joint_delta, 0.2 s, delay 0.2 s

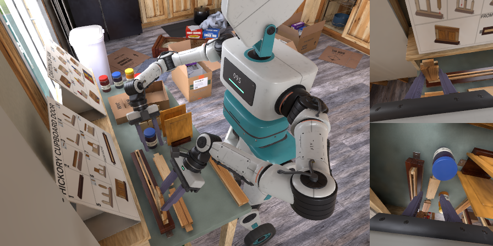R joints 60 42 -61 96 -86 77 -49, 470 -90 902, -4 56 -83, -100 -8 0, 56. L joints 103 50 -112 126 -133 69 -91, 525 199 954, 65 1 -76, 3 -100 0, 45. Torso joints 363. Base. Camera 594 627 1705, -26 -68 -69, -92 39 -4

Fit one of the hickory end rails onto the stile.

L487498495497483495507488 B500500500
